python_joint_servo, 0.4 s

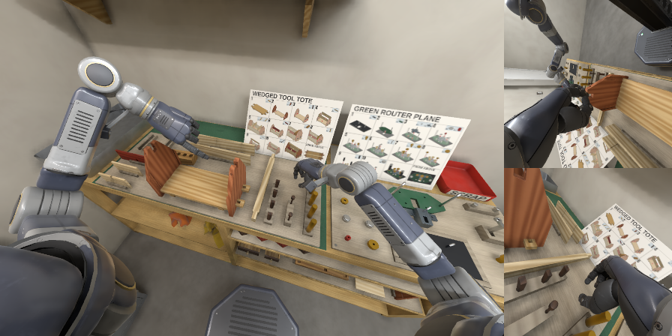R joints 53 50 -78 106 45 -62 15, 516 -103 114, 12 15 -98, 86 48 18, 11, tips 15 28 124, 15 65 126, 6 44 74, -10 40 66, -21 39 60. L joints 60 75 -51 89 107 -100 -99, 478 248 288, 54 -18 -82, 49 86 12, 0, tips 33 -78 94, 29 -110 122, 5 -40 64, -9 -37 59, -22 -37 55. Torso joints 626. Base. Head 9 49. Camera 111 12 624, 65 10 -75, 15 -99 0
right.servo_j([0.921, 0.866, -1.369, 1.844, 0.783, -1.074, 0.255])
right.gripper.move(0.011)
right.move_thumb(0.015, 0.028, 0.124)
right.move_index(0.015, 0.065, 0.126)
right.move_middle(0.006, 0.044, 0.074)
right.move_ring(-0.010, 0.040, 0.066)
right.move_little(-0.021, 0.039, 0.060)
left.servo_j([1.041, 1.306, -0.887, 1.560, 1.875, -1.753, -1.735])
left.gripper.move(0.000)
left.move_thumb(0.033, -0.078, 0.094)
left.move_index(0.029, -0.110, 0.122)
left.move_middle(0.005, -0.040, 0.064)
left.move_ring(-0.009, -0.037, 0.059)
left.move_little(-0.022, -0.037, 0.055)
torso.move(0.626)
base.move(0.000, 0.000, 0.000)
head.move(0.151, 0.850)

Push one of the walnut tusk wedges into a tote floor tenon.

right.servo_j([0.763, 0.780, -1.326, 1.840, 0.481, -1.177, 0.666])
right.move_index(0.015, 0.066, 0.126)
right.move_little(-0.021, 0.039, 0.059)
left.servo_j([1.041, 1.305, -0.888, 1.560, 1.874, -1.753, -1.736])
left.move_index(0.029, -0.110, 0.121)
left.move_ring(-0.009, -0.037, 0.058)
left.move_little(-0.021, -0.037, 0.055)
